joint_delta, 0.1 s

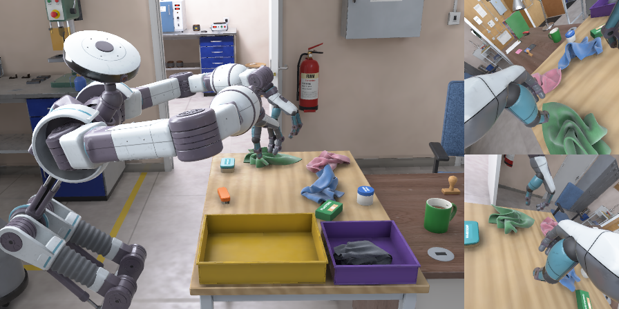R joints 142 33 -99 112 79 -55 42, 701 76 146, 0 0 -100, 72 70 0, 46, tips 21 25 153, 30 91 154, 6 91 154. L joints 122 64 -76 104 79 -66 21, 793 322 130, -2 0 -100, -94 34 2, 35, tips 22 -31 153, 30 -85 155, 6 -86 155. Torso joints 282. Base. Camera 621 -1490 757, -3 93 -37, 100 2 -3

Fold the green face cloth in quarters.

R500500500500500500500501t500500500i500501500m500501500 L494535509532509502488501t500500501i500500499m500500500 B500500500
